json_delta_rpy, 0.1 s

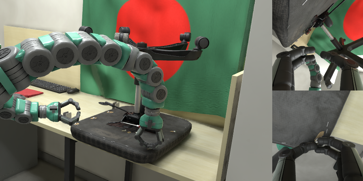R 647 -587 72, 0 0 -100, 17 -99 0, 0, tips 0 -9 127, 12 7 129, -12 0 127. L 680 -235 152, 58 -82 1, 58 42 70, 11, tips 0 15 130, 12 -13 131, -12 -14 131. Camera -406 -931 591, 90 36 -25, 39 -92 7

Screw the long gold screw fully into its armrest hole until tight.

{"right": {"position": {"x": 0.5, "y": 1.7, "z": 0.0}, "rotation": {"roll": 0.4, "pitch": 0.2, "yaw": -12.3}}}
